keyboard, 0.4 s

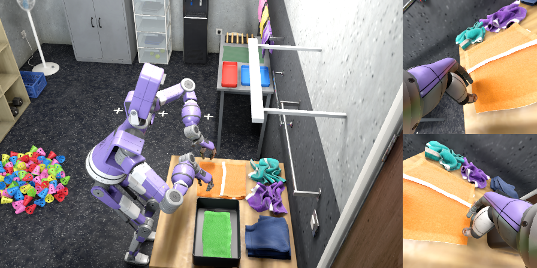R 51 1543 1329, -2 100 6, 96 4 -27, 29, tips 15 25 125, 21 69 125, 4 69 125, -12 69 122. L 69 1544 1554, -4 100 -5, -99 -4 -9, 30, tips 15 -25 124, 21 -69 125, 4 -69 125, -12 -69 121. Base. Camera 2391, 1 66 75, 100 -2 0

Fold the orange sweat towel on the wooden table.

R> a15 f17 w6 k3 q9 l2 L> a19 f16 s5 i3 e9 l2 x1
